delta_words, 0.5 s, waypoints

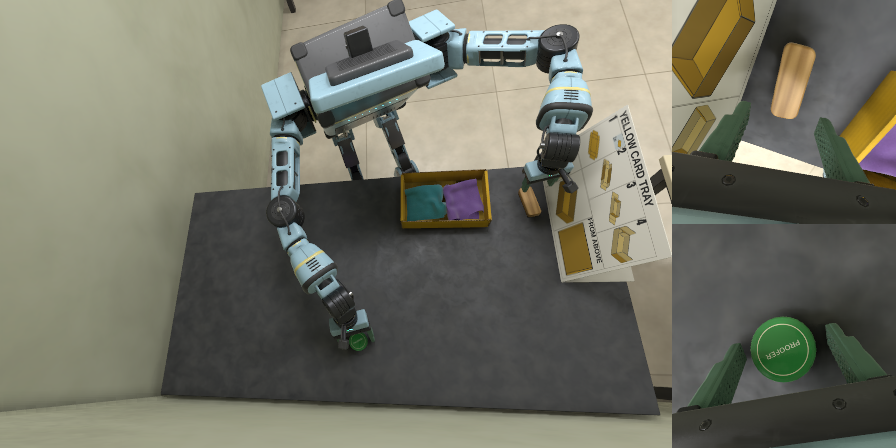R -193 1215 84, 11 90 -43, -97 1 -24, 80. L 377 1120 518, 0 100 0, -99 0 -16, 64. Base. Camera 2036, -20 91 36, 98 21 0

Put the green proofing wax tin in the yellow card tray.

R right 1 down 1 tipaway 0 close 15 B500500500
